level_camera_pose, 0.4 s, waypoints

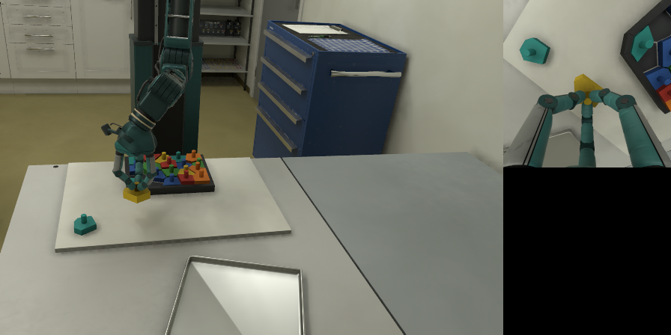R -225 583 983, 0 100 -1, 84 0 54, 7, tips 0 -12 151, 11 6 151, -10 6 151. Base. Camera 691, 5 46 89, 99 -10 0
R444646496500600499584500554007t500500500i500500500m500500500 B500500500

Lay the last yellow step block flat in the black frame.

R446645522500600500598500519000t500513493i484490489m517490489
